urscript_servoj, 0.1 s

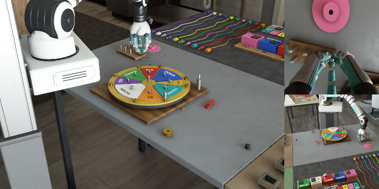R joints -43 64 66 0 50 154, 553 457 34, 0 0 -100, -36 -93 0, 7, tips 0 -11 147, 11 -4 147, 7 10 147, -7 9 147, -10 -4 147. Torso joints 733. Base. Camera -122 -1047 725, 36 79 -50, 91 -42 -2
servoj([-0.7480, 1.1215, 1.1489, -0.0051, 0.8692, 2.6925])
rq_move(243)
set_thumb([0.000, -0.011, 0.147])
set_index([0.011, -0.004, 0.147])
set_middle([0.007, 0.010, 0.147])
set_ring([-0.007, 0.009, 0.147])
set_little([-0.010, -0.004, 0.147])
set_torso([0.733])
set_base([0.000, 0.000, 0.0000])

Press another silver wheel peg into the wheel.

servoj([-0.7461, 1.1088, 1.1591, -0.0051, 0.8711, 2.6906])
rq_move(255)
set_thumb([0.000, 0.000, 0.140])
set_index([-0.005, 0.002, 0.136])
set_middle([-0.002, -0.003, 0.137])
set_ring([0.003, -0.004, 0.137])
set_little([0.004, 0.001, 0.137])
